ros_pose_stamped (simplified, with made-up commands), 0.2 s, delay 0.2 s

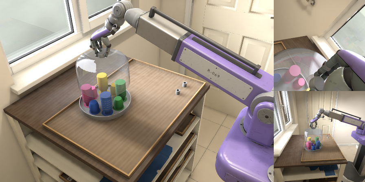R 763 30 296, 0 -1 -100, 93 36 0, 25, tips 15 26 122, 21 65 123, 4 67 123, -13 60 120, -28 61 108. Base. Camera 37 760 856, 47 -64 -61, -82 -57 -3
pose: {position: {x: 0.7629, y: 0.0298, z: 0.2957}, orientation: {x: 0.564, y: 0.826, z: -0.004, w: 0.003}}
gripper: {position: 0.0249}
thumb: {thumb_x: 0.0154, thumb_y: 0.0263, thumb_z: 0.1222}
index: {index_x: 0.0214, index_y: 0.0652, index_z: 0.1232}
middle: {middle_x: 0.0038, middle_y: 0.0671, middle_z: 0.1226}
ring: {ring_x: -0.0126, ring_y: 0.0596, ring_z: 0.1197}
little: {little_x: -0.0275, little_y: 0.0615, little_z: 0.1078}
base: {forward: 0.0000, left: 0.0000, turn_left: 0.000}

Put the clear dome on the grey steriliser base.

pose: {position: {x: 0.7653, y: 0.0367, z: 0.2936}, orientation: {x: 0.560, y: 0.828, z: -0.001, w: 0.001}}
gripper: {position: 0.0095}
thumb: {thumb_x: 0.0181, thumb_y: 0.0435, thumb_z: 0.1169}
index: {index_x: 0.0204, index_y: 0.0533, index_z: 0.1212}
middle: {middle_x: 0.0040, middle_y: 0.0642, middle_z: 0.1216}
ring: {ring_x: -0.0126, ring_y: 0.0595, ring_z: 0.1197}
base: {forward: 0.0001, left: 0.0001, turn_left: 0.000}
